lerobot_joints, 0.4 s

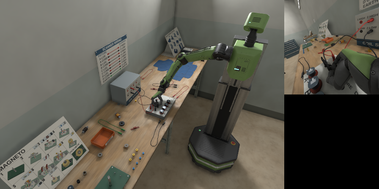R joints -29 62 81 6 126, 430 -505 44, 57 51 -64, 68 -74 2, 1, tips 20 34 106, 19 56 108, 6 45 63, -10 43 56. Torso joints 748. Base. Camera 1485 -13 1059, -68 -41 -61, -51 86 -1
{"j1.pos": -29.3, "j2.pos": 62.5, "j3.pos": 81.3, "j4.pos": 6.4, "j5.pos": 126.0, "grip.pos": 1, "thumb_x.pos": 19.9, "thumb_y.pos": 34.2, "thumb_z.pos": 106.3, "index_x.pos": 18.6, "index_y.pos": 55.5, "index_z.pos": 108.0, "middle_x.pos": 6.4, "middle_y.pos": 44.8, "middle_z.pos": 62.7, "ring_x.pos": -10.0, "ring_y.pos": 43.4, "ring_z.pos": 55.8, "t1.pos": 747.8, "forward.pos": 0.0, "left.pos": 0.0, "turn_left.pos": 0.0}

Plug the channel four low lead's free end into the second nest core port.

{"j1.pos": -30.2, "j2.pos": 64.2, "j3.pos": 81.8, "j4.pos": 8.3, "j5.pos": 126.5, "grip.pos": 12, "thumb_x.pos": 17.0, "thumb_y.pos": 27.5, "thumb_z.pos": 108.4, "index_x.pos": 17.4, "index_y.pos": 65.4, "index_z.pos": 107.8, "middle_x.pos": 6.5, "middle_y.pos": 43.5, "middle_z.pos": 73.6, "ring_x.pos": -10.0, "ring_y.pos": 39.9, "ring_z.pos": 67.4, "t1.pos": 747.6, "forward.pos": 0.0, "left.pos": 0.0, "turn_left.pos": 0.0}
